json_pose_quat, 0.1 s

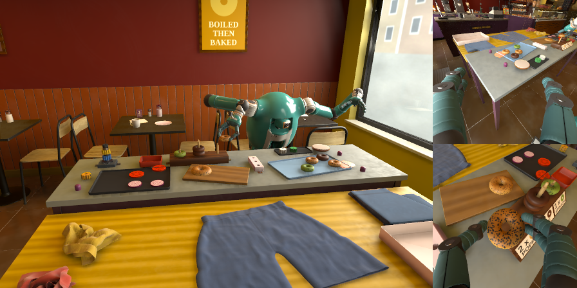R 543 -508 1003, 47 -57 -67, -71 -70 10, 57, tips 0 -37 146, 12 36 147, -12 39 147. L 341 435 1089, 72 -61 -32, -64 -77 1, 126, tips 0 75 145, 12 -74 147, -12 -74 147. Base. Camera 2092 -844 1514, -93 17 -33, 18 98 0
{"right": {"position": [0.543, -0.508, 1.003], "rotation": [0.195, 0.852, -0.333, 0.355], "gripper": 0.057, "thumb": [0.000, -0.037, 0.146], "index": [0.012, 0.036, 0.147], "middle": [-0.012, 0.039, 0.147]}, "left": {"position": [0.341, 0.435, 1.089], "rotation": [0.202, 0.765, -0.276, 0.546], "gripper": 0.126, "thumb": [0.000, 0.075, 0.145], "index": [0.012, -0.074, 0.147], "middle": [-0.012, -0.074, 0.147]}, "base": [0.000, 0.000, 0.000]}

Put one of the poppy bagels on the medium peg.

{"right": {"position": [0.544, -0.541, 1.000], "rotation": [0.195, 0.851, -0.332, 0.356], "gripper": 0.043, "thumb": [0.000, -0.034, 0.145], "index": [0.012, 0.035, 0.146], "middle": [-0.012, 0.036, 0.146]}}
